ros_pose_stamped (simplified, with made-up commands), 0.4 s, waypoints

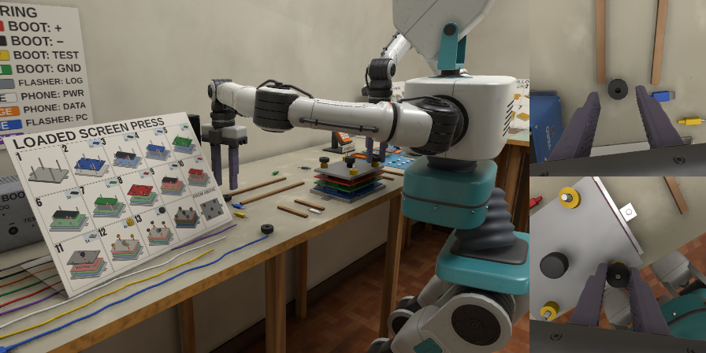R 263 -65 101, -1 0 -100, -77 -63 0, 27. L 577 264 54, 0 0 -100, -100 1 0, 47. Base. Camera -136 1072 390, 56 -78 -28, -82 -58 -1
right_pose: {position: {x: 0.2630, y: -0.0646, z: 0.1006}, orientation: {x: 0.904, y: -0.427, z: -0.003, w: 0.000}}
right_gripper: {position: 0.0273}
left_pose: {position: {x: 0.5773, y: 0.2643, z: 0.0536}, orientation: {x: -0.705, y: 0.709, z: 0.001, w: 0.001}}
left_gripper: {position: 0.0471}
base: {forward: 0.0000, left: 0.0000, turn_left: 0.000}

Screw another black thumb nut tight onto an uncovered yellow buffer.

right_pose: {position: {x: 0.2629, y: -0.0646, z: 0.1006}, orientation: {x: 0.876, y: -0.482, z: -0.003, w: 0.000}}
right_gripper: {position: 0.0200}
left_pose: {position: {x: 0.5772, y: 0.2643, z: 0.0536}, orientation: {x: -0.705, y: 0.709, z: 0.001, w: 0.001}}
